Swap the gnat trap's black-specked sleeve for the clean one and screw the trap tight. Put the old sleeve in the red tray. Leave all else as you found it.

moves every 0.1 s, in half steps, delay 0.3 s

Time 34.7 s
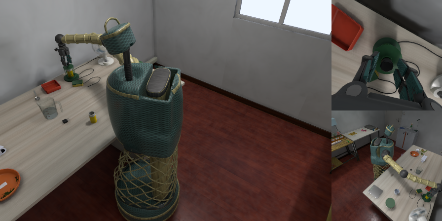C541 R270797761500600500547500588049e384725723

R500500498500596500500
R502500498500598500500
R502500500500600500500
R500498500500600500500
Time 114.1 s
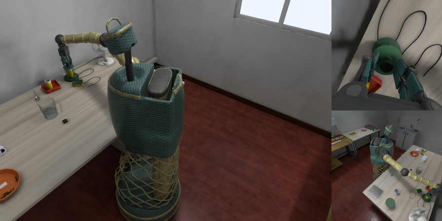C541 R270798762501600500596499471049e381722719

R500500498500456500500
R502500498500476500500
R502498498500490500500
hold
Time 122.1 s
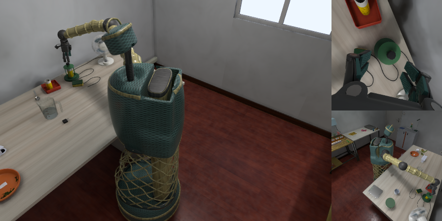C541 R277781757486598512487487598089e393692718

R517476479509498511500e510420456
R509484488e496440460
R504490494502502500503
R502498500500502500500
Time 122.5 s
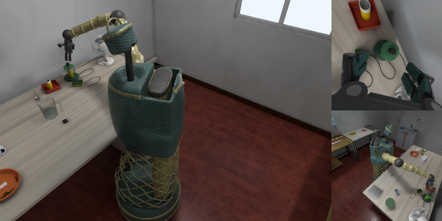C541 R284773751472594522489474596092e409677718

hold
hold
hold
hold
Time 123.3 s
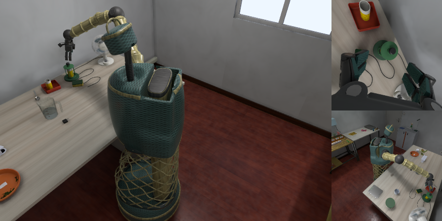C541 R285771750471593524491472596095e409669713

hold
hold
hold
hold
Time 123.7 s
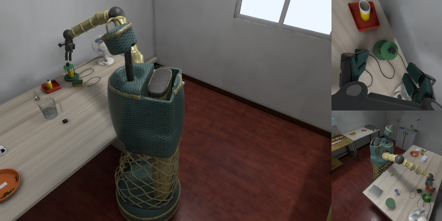C541 R285772750471593524491472596095e409669713

hold
hold
hold
hold
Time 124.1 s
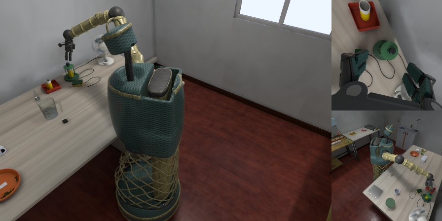C541 R285772750471593524491473596095e409669713

hold
hold
hold
hold
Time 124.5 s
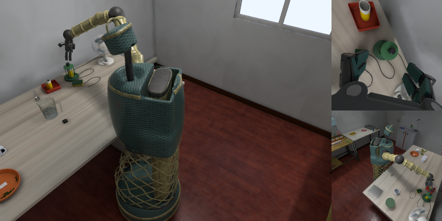C541 R285772750471593524491473596095e409669713

done
